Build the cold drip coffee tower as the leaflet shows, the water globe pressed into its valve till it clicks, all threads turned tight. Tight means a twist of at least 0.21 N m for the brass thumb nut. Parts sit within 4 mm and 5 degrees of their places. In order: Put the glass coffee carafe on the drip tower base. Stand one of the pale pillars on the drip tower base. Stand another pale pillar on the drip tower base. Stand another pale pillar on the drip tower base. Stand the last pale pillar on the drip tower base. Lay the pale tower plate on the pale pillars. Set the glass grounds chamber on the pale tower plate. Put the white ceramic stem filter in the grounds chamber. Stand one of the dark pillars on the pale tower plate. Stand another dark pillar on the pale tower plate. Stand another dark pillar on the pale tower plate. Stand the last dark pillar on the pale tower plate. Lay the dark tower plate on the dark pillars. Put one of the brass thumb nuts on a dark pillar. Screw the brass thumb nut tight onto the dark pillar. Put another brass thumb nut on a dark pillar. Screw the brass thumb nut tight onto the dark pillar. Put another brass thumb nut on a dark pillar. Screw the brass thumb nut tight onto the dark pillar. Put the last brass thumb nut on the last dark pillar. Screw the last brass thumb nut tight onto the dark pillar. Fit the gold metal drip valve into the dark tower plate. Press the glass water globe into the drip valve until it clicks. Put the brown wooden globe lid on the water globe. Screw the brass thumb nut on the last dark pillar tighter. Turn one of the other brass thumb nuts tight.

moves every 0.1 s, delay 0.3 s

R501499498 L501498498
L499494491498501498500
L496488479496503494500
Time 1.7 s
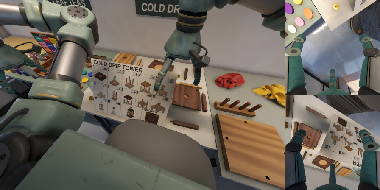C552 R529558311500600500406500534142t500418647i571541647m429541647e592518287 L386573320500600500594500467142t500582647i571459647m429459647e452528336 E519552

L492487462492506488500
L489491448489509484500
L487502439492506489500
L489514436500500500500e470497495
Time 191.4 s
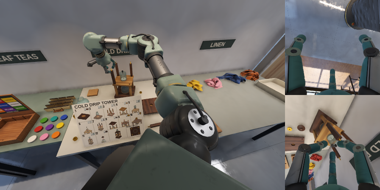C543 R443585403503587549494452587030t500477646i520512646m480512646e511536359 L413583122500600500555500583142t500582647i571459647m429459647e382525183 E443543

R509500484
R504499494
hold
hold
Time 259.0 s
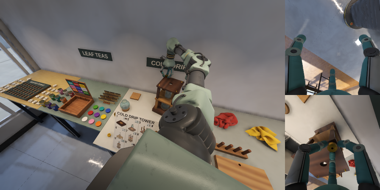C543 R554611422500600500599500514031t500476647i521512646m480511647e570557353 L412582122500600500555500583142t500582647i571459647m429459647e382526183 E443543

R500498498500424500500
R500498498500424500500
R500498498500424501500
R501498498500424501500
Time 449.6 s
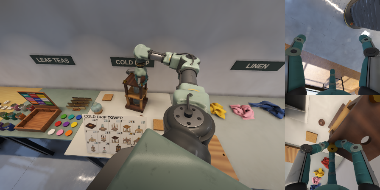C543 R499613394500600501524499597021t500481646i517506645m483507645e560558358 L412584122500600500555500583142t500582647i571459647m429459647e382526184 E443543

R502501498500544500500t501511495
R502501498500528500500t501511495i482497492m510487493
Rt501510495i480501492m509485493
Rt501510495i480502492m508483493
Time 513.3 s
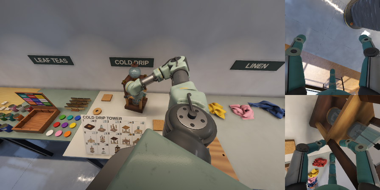C543 R497643389516583554524444579042t500471647i525515646m475514647e550561361 L412583122500600500555500583142t500582647i571459647m429459647e382525184 E443543

Rt500504498i495497498m506497497
Rt500506497i490494495m511494494
Rt500511494i484491490m517491490
Ri483491490m517491490
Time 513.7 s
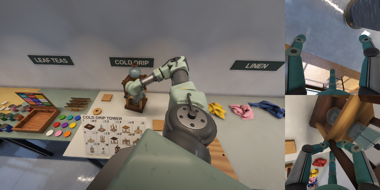C543 R497643389516583554524444579021t500483647i517510647m483509647e550561361 L412583122500600500555500583142t500582647i571459647m429459647e382525184 E443543

hold
Rt500502499m516494491
Rm516496492
hold
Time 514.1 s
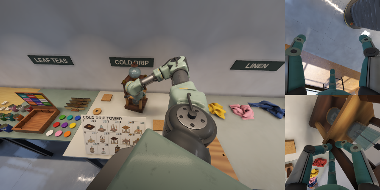C543 R497643389516583554524444579012t500491642i516507646m485505645e550561360 L412583122500600500555500583142t500582647i571459647m429459647e382525184 E443543

hold
R501499498500498500500
R501499497500496500500
R502499497500494500500m517497492
R502499497499492500500
R502499498499492500500
R502499498500492500500m517498492
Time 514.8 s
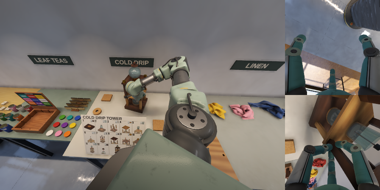C543 R497643389515583554522444580012t500492642i516507646m485504645e550561360 L412583122500600500555500583142t500582647i571459647m429459647e382525184 E443543

Ri483492490
Rm517499492
hold
Ri482491489
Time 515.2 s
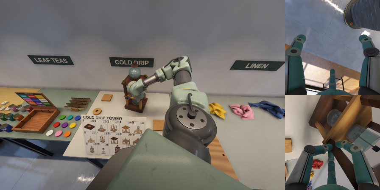C543 R497643389510583555516444581012t500492642i516508646m485504645e553561360 L412583122500600500555500583142t500582647i571459647m429459647e382525184 E443543

Rm517500492
Ri482490489
R500498498500499500500t500506496i476487483m524497487
R501498498500497500500t500508496i475486482m525496486
R501498498500494500500i474485482m526496486
R502498498500491500500
R502498498500488500500m527497485
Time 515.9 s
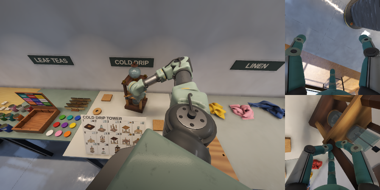C543 R497643389510583555514444582011t500492641i516508646m486504644e554561359 L412583122500600500555500583142t500582647i571459647m429459647e382525184 E443543

R502498498500487501500
R502499498500487501500
R502499499500488501500i474484481m528498485
R502499499500489500500t500509494i475486483m524491485
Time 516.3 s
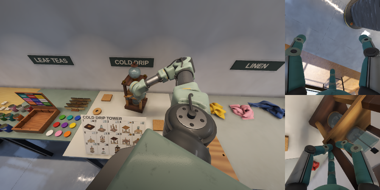C543 R498643389505583555507444583012t500492642i516508646m485504645e557561359 L412583122500600500555500583142t500582647i571459647m429459647e382525184 E443543

R502499499500491500500
R502499499501493500500
Rt500508495i476484483m522498488
Ri477482482m521501489
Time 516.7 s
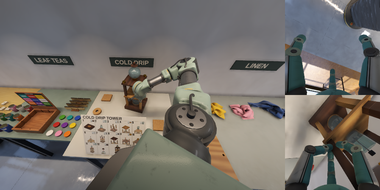C543 R498643389498583555497445583011t500493642i516510646m485501644e561561357 L412583122500600500555500583142t500582647i571459647m429459647e382525184 E443543

Ri477484483m522498488
hold
hold
Rt500505497i479485486m517496490
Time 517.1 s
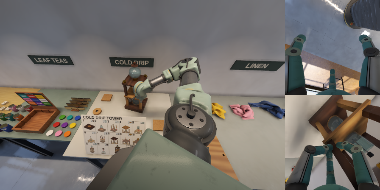C543 R498643389496583555493445583010t500493641i515511646m487497642e563561356 L412583122500600500555500583142t500582647i571459647m429459647e382525184 E443543

Rt500493502i492493494m505503498
Rt500480505i507501499m489512503
Rt500476505i513505500m482517505
R501498498t500481504i514506501m480519506
Ri511506501m490514503
Ri504502501m498507501
Ri500500501m502503500
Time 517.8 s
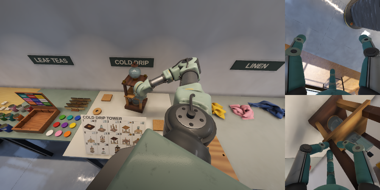C543 R498643389495583556493444583028t500477645i520512646m481504644e563561356 L412583122500600500555500583142t500582647i571459647m429459647e382525184 E443543

R500495497i498499500
R501488493
R502479487
R503471482
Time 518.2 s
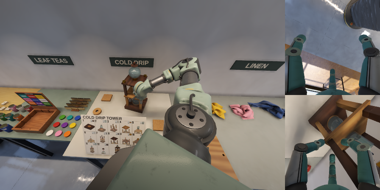C543 R498643389495583556493444583050t500468647i529517647m471516647e563561356 L412583122500600500555500583142t500582647i571459647m429459647e382525184 E443543

R503464479
R502459479
R502457481498500500500
R502456483496499500500
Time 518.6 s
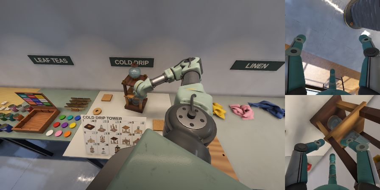C543 R498638386495583556493444583049t500468647i528516647m472516647e566560355 L412583122500600500555500583142t500582647i571459647m429459647e382525184 E443543

R502457488493498499500
R502459493489498498500
R501463498485497497500t500503499i497498499m504498499
R501467502481496497500t500510497i488493496m512493496
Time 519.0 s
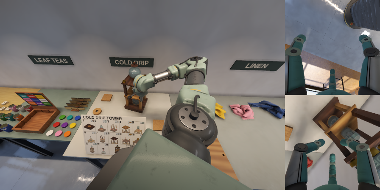C543 R499625380495584554493445584049t500468647i528516647m472516647e570558353 L412583122500600500555500583142t500582647i571459647m429459647e382525184 E443543

R500470506479495496500t500504499i496498499m504497499
R499473511477495496500t500511497i487493495m513493495
R498476515477495496500t500497502i504503502m496502502
R498481519477496497500m495503502
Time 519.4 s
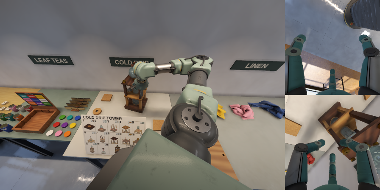C543 R499613378496591541489458590041t500471646i525514646m475514646e572556352 L412583122500600500555500583142t500582647i571459647m429459647e382525184 E443543

R498486522480496498500
R498492525483497498500
R498497524488497499500t500499500e476492509
R498501521
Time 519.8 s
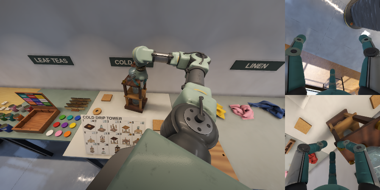C543 R499606382498599517482483597034t500474646i521513645m479512645e568554354 L412583122500600500555500583142t500582647i571459647m429459647e382525184 E443543

R499502515497499499500
hold
hold
hold
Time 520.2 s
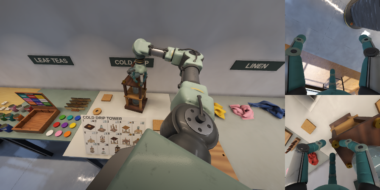C543 R498605390499600500479500598041t500471647i525515646m475514646e561552357 L412583122500600500555500583142t500582647i571459647m429459647e382526184 E443543

hold
R501504499501501500500t500501500
R501509500500502500500t500505498i495497498m505497498
R501513500500506500500t500502500i499499500m502499500
R501513500500509501500t500505498i494496498m506496498
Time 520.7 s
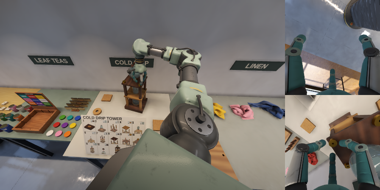C543 R498606392500600499479501598042t500471647i525515646m475514646e559552358 L412584122500600500555500583142t500582647i571459647m429459647e382526184 E443543

R500512499500509501500t500499501i502501501m499501501
R501509498500508500500t500503501i499499501m502499501
Ri498499501m502499501
Rt500505500
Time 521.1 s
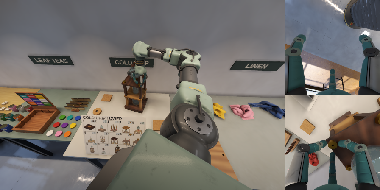C543 R498609392500600499484501599035t500474646i522513646m478513646e559553358 L412584122500600500555500583142t500582647i571459647m429459647e382526184 E443543

Rt500506500i496498500m504498500
R500499499t500506500i496498500m504498500
Rt500503500i496498500m504498500
Rt500499499i501500500m504498500
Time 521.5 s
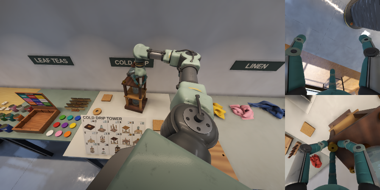C543 R498612392500600499490501600030t500478647i520512646m480512646e559553358 L412584122500600500555500583142t500582647i571459647m429459647e382526184 E443543

Rt500505498i497498498m503498498
Rt500511496i490494495m509495495
Rt500513495i486492494m511493494
Ri487492494m511493494
hold
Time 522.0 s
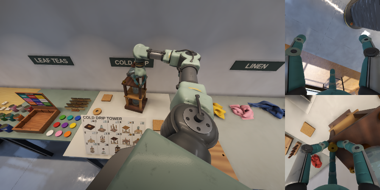C543 R498612392500600499491501600025t500480647i519511647m484510647e559553358 L412584122500600500555500583142t500582647i571459647m429459647e382526184 E443543

R501498499501497500500i488493494
R501498499501486500500
R501498499500473500500
R501498499500462500500
R501498499500456500500t500512495i489491494m514494494
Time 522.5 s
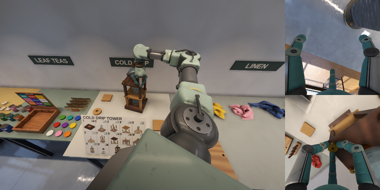C543 R498612392500600499490501599022t500482647i517510646m484509646e559553358 L412584122500600500555500583142t500582647i571459647m429459647e382526184 E443543

R501499499500456500500t500513494i489489493m517494492
R501498499500459500500t500511495i491488494m515498494
R500498499500467500500t500512494i490485493m517499493
R500498499500476501500t500513494i489482492m519501492
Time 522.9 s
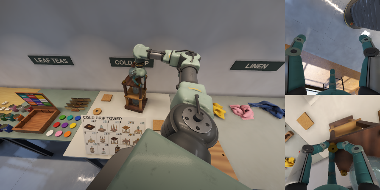C543 R498612392500600499456501590021t500482647i515513646m483506646e559554358 L412584122500600500555500583142t500582647i571459647m429459647e382526184 E443543

R500498499500485501500t500514494i490479491m520502492
Ri491478491m521504492
R500498498i492476491m521505492
hold
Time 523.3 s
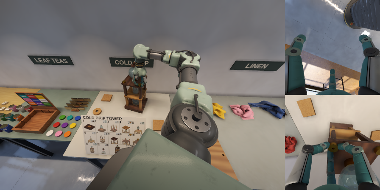C543 R498612392500600499425501566020t500483646i513516646m483502645e559554358 L412583122500600500555500583142t500582647i571459647m429459647e382526184 E443543

Rt499514493i492475490m522506491
hold
hold
Rt499514493m520505492
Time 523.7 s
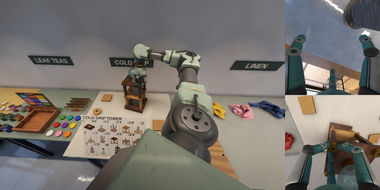C543 R498612392500600499421500562020t500483647i513515646m483503645e559554358 L412583122500600500555500583142t500582647i571459647m429459647e382526184 E443543

hold
hold
hold
Ri483483489m515500493
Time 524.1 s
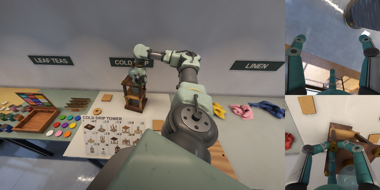C543 R498612392500600499421500561020t500484646i518512647m486507645e559554358 L412583122500600500555500583142t500582647i571459647m429459647e382526184 E443543

hold
Rt500508496i489490494m508499496
R499498498500501500500t500501499i498498499m502500499
R499498498500502500500t500499500i501500500m499501500
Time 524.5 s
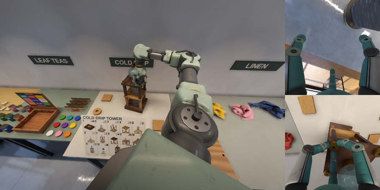C543 R498612393500600499421500561020t500484646i522508647m489510645e559554357 L412583122500600500555500583142t500582647i571459647m429459647e382526184 E443543

R499498498500503500500t500498500i502501500m498502500
R500498497500508500500t500497500i503501500m498502500
R500499498500519499500t500493500i504503500m496503500
R500499498500531499500t500493500i501503500m494502501
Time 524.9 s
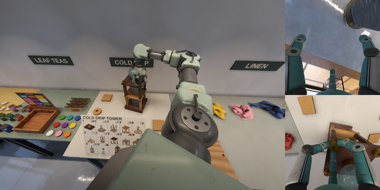C543 R498612393500600499422500562024t500482646i523509647m487510645e559554358 L412583122500600500555500583142t500582647i571459647m429459647e382526184 E443543

R501499499500541500500t500495500i498502500m493502501
R501498499501546500500i497501500m495500501
R501498499501549500500i497500500
R501498498500544500500t500505500i494498500m503497501
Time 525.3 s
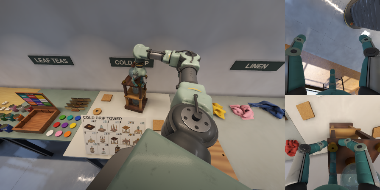C543 R498612392500600499438501578034t500475647i525512647m482513646e559554358 L412584122500600500555500583142t500582647i571459647m429459647e382526184 E443543

R501499498500530500500
Rt500505500i495497500m504498500
Rt500505500i495497500m505497500
Rt500505500i495497500m505497500
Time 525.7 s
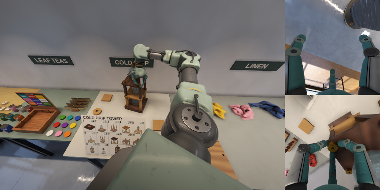C543 R498612392500600500484500599032t500476647i521512647m479512647e559554358 L412584122500600500555500583142t500582647i571459647m429459647e382526184 E443543

Rt500499500i499500499m505497500
Rt500503499i495497498m504498498
Rt500509496i488493494m510494494
Rt500515493i481489490m515491490
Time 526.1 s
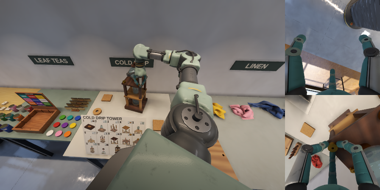C543 R498612392500600500492500600024t500480647i518510648m483509648e560554358 L412584122500600500555500583142t500582647i571459647m429459647e382526184 E443543

Rt500515493i480489489m517490490
Ri480489489
R501498499500499500500i481489489
R501498499500494500500
R501498499500483500500
R500498499500471500500e497497501 Le500502503
R500498499500462500500
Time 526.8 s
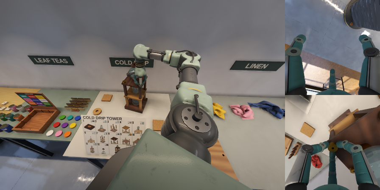C543 R498612392500600500491500600021t500481646i517509647m485508646e560554358 L412584122500600500555500583142t500582647i571459647m429459647e382526184 E443543

R500498499500458500500i483487489m518494490
R501498499500458500500i484485490m520497491
R501498499500462500500
R501498498500471500500i485484490
